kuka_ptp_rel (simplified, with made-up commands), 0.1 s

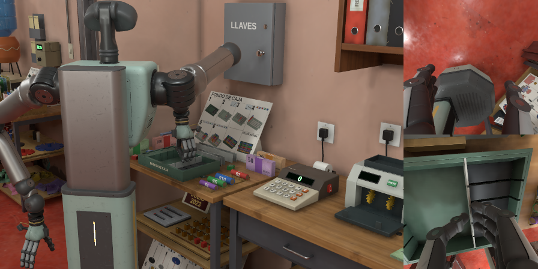R joints 109 28 -128 112 -64 11 -60, 450 -182 857, -11 -9 -99, -65 -75 14, 6, tips 0 -13 145, 23 11 146, 0 11 146, -23 11 146. L joints 33 62 -121 99 -5 -32 -88, 134 371 508, 0 0 -100, 97 -25 0, 126, tips 0 76 145, 23 -74 147, 0 -74 147, -23 -74 147. Torso joints 712. Base. Camera -1549 -560 1518, 95 14 -26, 15 -99 0

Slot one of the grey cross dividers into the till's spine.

R: PTP_REL {A1 -0.78, A2 1.50, A3 2.18, A4 -1.90, A5 -2.59, A6 0.08, A7 -0.94}
L: PTP_REL {A1 0.10, A2 0.14, A3 0.01, A4 0.23, A5 -0.11, A6 -0.09, A7 -0.01}
SET_torso({t1 -1.0})
